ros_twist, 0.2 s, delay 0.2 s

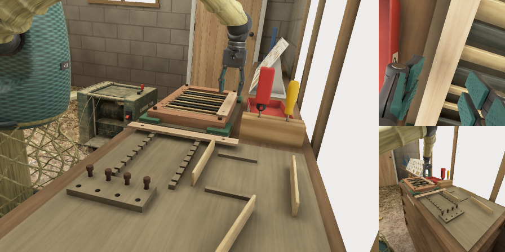R 808 46 109, 0 1 -100, -98 21 0, 55. Base. Camera 693 -976 344, -3 93 -36, 100 6 7

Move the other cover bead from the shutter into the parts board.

twist: {linear: {x: 0.003, y: -0.001, z: -0.059}, angular: {x: 0.00, y: 0.00, z: 0.00}}
gripper: {position: 0.048}
cmd_vel: {linear: {x: 0.000, y: 0.000}, angular: {z: 0.00}}
